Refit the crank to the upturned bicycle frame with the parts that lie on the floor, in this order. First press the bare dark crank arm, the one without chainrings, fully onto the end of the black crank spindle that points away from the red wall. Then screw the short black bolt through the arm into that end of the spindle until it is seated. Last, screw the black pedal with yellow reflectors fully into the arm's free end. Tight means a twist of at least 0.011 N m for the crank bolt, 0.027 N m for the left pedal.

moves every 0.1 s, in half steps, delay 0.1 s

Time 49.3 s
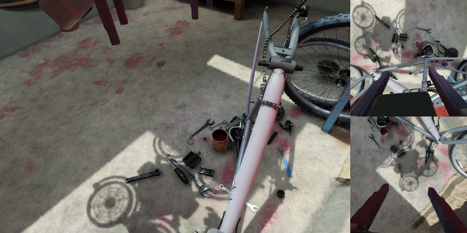C547 R461558363501600501496501400080e417511331 L511573414500600499554501584080e494517468

hold
L497504500500498503500
L496510501499494506500
L492522499497488510500
L488534496495480513500
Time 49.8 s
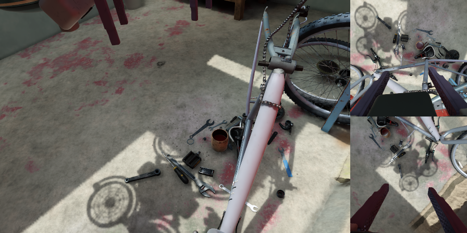C547 R461558363501600501496501400080e417511331 L510575414497600498551504586080e494518468

L483544497496474518500
L482548498495470521500
L482550498495468521500
L482550498495466521500
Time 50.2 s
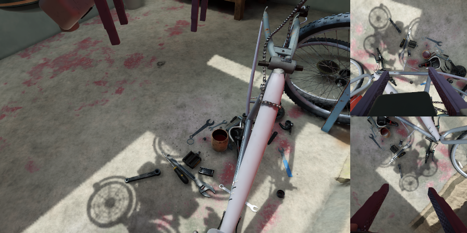C547 R461558363501600501496501400080e417511331 L506585414484598492530512594080e494520469

L482548498495466521500
L482548498497466520500
L483546500497466517500
L480546500497466517500
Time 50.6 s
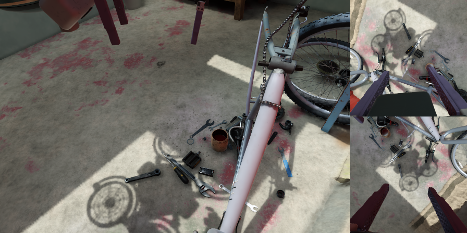C547 R461558363501600501496501400080e417511331 L502595413472595484504517598080e493523469

L481544501497466517500
L482544498498466518500
L482544498500466517500
L479544498500466517500
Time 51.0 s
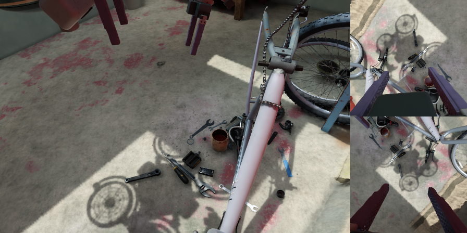C547 R461558363501600501496501400080e417511331 L498605413465591476477517596080e493525469

L478542496499464516500
L477542495499464516500
L478542493502466516500
L478540493502466516491
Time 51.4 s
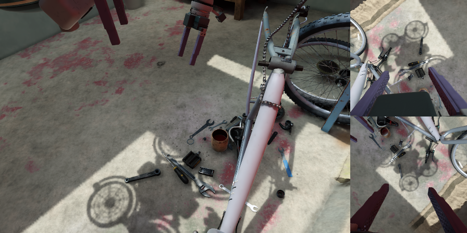C547 R461558363501600501496501400080e417511331 L494614412462586466452512587080e492529469

L477540492502464516500
L474540491502464516476
L473540490502464516500
L475538489500464514478
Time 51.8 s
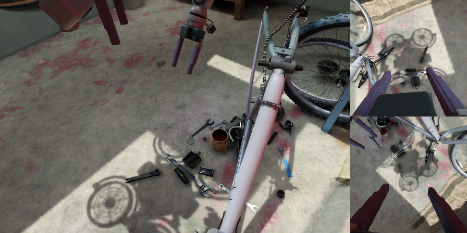C547 R461558363501600501496501400080e417511331 L488623410462582457430504571063e491533468

L474538487502466513500
L474538487503466515500
L474538487506464515500
L474536487505464514500
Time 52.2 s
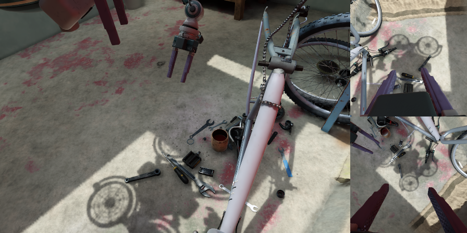C547 R461558363501600501496501400080e417511331 L483631407465579450414494550050e490538467

L472536485505464514500
L474536487506464513500
L474536487508464514500
L472536488508466514500
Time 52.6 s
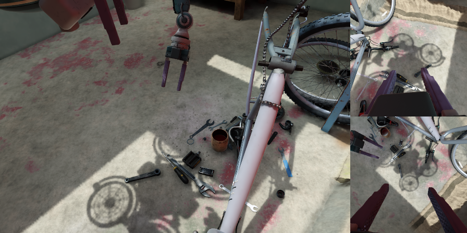C547 R461558363501600501496501400080e417511331 L477638405471578445405483526050e488544466

L473536490509466513500
L473536490512464514500
L473536490512464514500
L473534490511466512500
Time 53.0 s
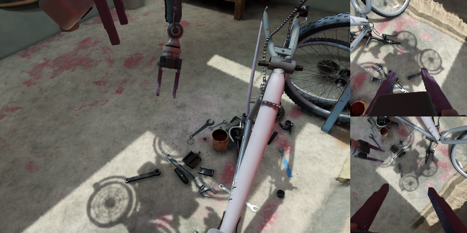C547 R461558363501600501496501400080e417511331 L471646402477580444404472499050e486550463

L473534493513466511500
L473534493514466512500
L473532493515468514500
L474530494516468513500
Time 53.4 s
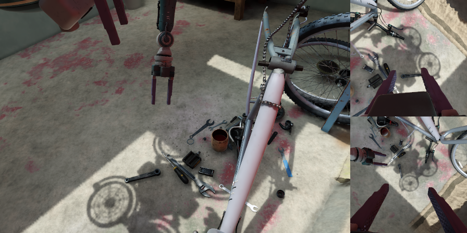C547 R461558363501600501496501400080e417511331 L465653400483583447410465473050e483555459

L474528494516466513500
L474528494516466513500
L472526495516468513500
L474524494516468513500
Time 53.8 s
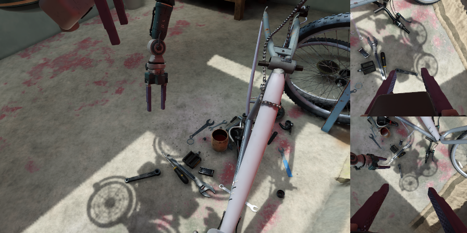C547 R461558363501600501496501400080e417511331 L460659399487588454424462448050e481559454

L475522493518468512500
L477520495518468512500
L478518493516468513500
L477518495518468514500
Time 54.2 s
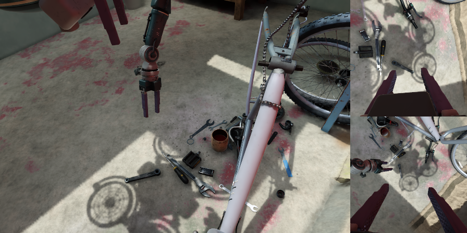C547 R461558363501600501496501400080e417511331 L455663398489592462442463427050e478563448

L475514493519468513500
L477512492519468513500
L480510492518470514500
L478508493519470516500
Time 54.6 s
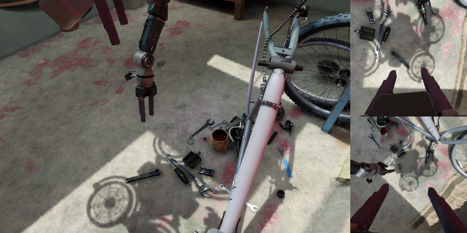C547 R461558363501600501496501400080e417511331 L450666396487595472464469412050e476565442

L477504492519470516500
L476502490519470516500
L474500491517470517500
L473500493517470517500
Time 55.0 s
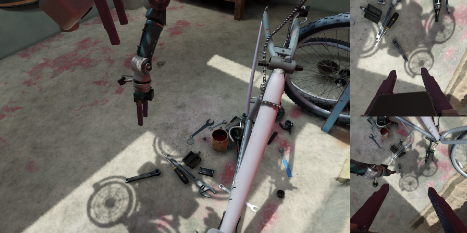C547 R461558363501600501496501400080e417511331 L445667395481596482488479403050e475566437

L471496491518470519500
L471494491518472519500
L470492492517474520500
L470492492514476520500
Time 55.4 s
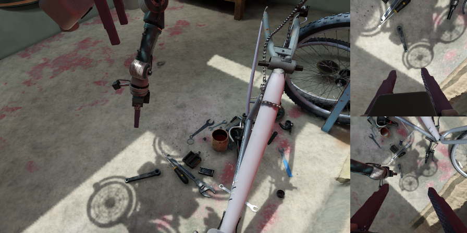C547 R461558363501600501496501400080e417511331 L439666393470595489511492401050e473567432

L475492493512480516500
L482494496510488510500
L489498498503494505500
L497500500501498502500
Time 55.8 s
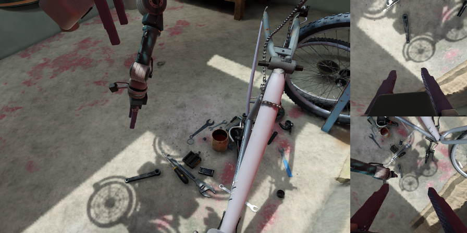C547 R461558363501600501496501400080e417511331 L434665392464593492521500402050e472568431

hold
hold
hold
R500502500 L500502500
R500506500e500506500 L500506500e503504498
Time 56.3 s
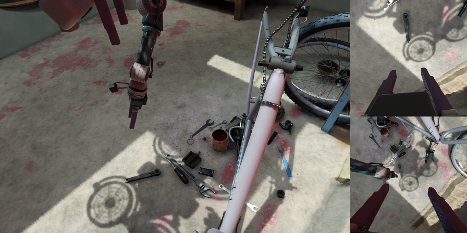C547 R461558363501600501496501400080e417511331 L435665392463593492521500402050e472568431

R500514500e500514500 L500512500e503512498
R500520500e500520500 L500520500e502520499
R500526500e500528500 L498528501e500526500
R500534500e500534500 L498534501e500534500
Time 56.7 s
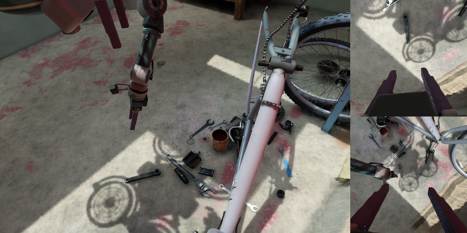C547 R461561363501600501496501400080e417515330 L435668392464593492521500402050e472571430

R500540500e500538500 L500538500e500540500
R500544500e500542500 L500544500e497542500
R500550500e499546498 L500552500e492546496
R500550500e499548498 L499552498e492546496
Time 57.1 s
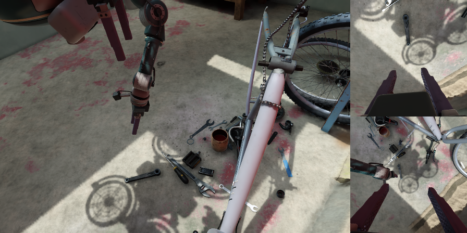C547 R461570363501600501496501400080e417524330 L435677392463593492521500402050e471580430

R500546500e500546500 L499546498e496544498
R500542500e500542500 L502542499e500542500
R500540500e500540500 L503540500e503542500
R500542500e500542500 L501542502e503542500
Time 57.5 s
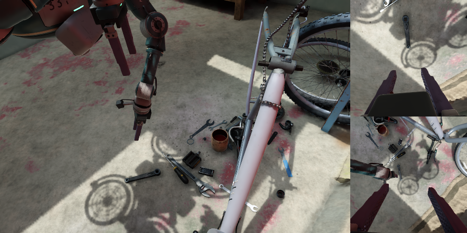C547 R461580363501600501496501400080e417533330 L434687392463593492521500402050e471589430

R500542500e500544500 L500542500e501542502
R500544500e500544500 L500544500e500544500
R500544500e500544500 L500546500e500544500
R500542500e500542500 L500542500e503544500
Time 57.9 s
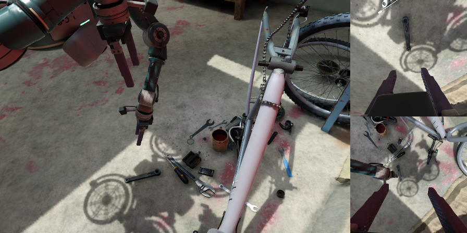C547 R461589363501600501496501400080e417543330 L435696392463593492521500402050e471599430

R500544500e500544500 L500544500e501544502
R500546500e500546500 L500546500e500544500
R500544500e500544500 L500544500e500544500
R500544500e500544500 L500544500e500544500
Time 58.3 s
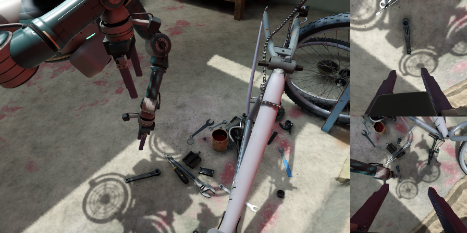C547 R461598363501600501496501400080e417552330 L434705392463593492521500402050e471608430

R500542500e500544500 L500544500e500542500
R500542500e500544500 L500542500e500542500
R500542500e500542500 L502540499e501542502
R500544500e500544500 L500544500e498544501
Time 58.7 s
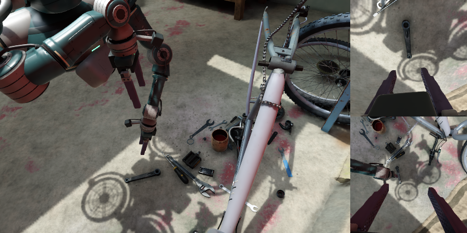C547 R461607363501600501496501400080e417561330 L435714392463593492521500402050e471617430

R500544500e500542500 L500544500e500544500
R500542500e500542500 L500542500e503542500
R500544500e500544500 L500544500e500544500
R500542500e500544500 L500544500e500542500
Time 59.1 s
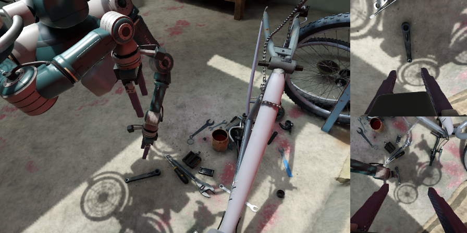C547 R461617363501600501496501400080e417570330 L435723392463593492521500402050e471626430

R500544500e500544500 L500544500e500544500
R500546500e500544500 L500544500e500544500
R500544500e500542500 L500544500e501544502
R500542500e500542500 L500542500e501544502
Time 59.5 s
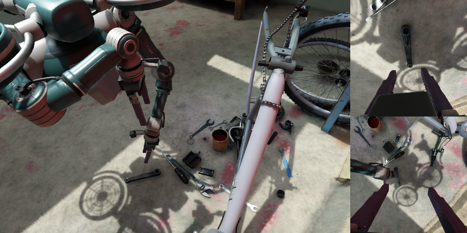C547 R461626363501600501496501400080e417580330 L435733392463593492521500402050e471636430

R500542500e500544500 L500542500e501542502
R500544500e500544500 L500544500e500542500
R500544500e500544500 L500546500e499544498
R500544500e500544500 L500546500e500544500
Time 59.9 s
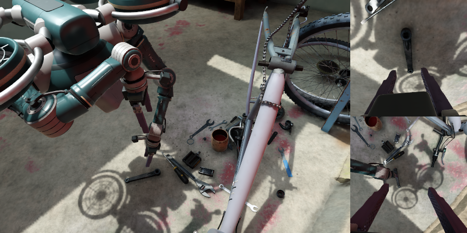C547 R461635363501600501496501400080e417589330 L435742392463593492521500402050e471645430

R500544500e500546500 L500544500e500544500
R500542500e500542500 L500542500e501542502
R500542500e500542500 L502542499e501542502
R500544500e500544500 L500544500e501544502
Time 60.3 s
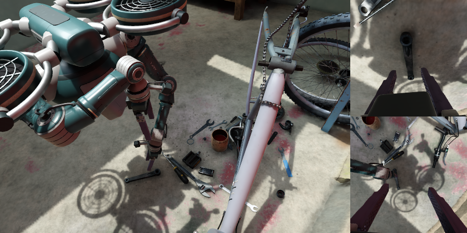C547 R461644363501600501496501400080e417598330 L435751392463593492521500402050e471654430

R500544500e500546500 L500544500e501544502
R500542500e500544500 L500542500e504542502
R500536500e500540500 L500536500e508540504
R500530500e500534500 L500528500e508534504
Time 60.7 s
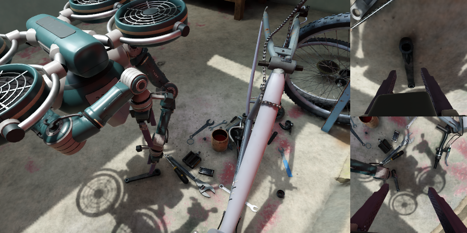C547 R461653363501600501496501400080e417607330 L435760392463593492521500402050e472663430

R500522500e500526500 L500522500e504526502
R500516500 L500516500e500516500
R500510500 L500510500e500510500
Le500504500
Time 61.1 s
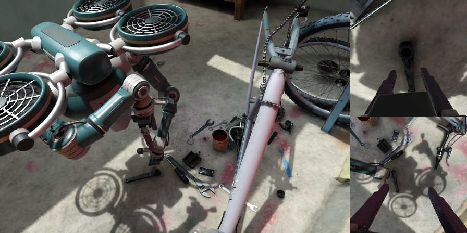C547 R461657363501600501496501400080e418611331 L435764392463593492521500402050e472667430

hold
hold
hold
L496506501
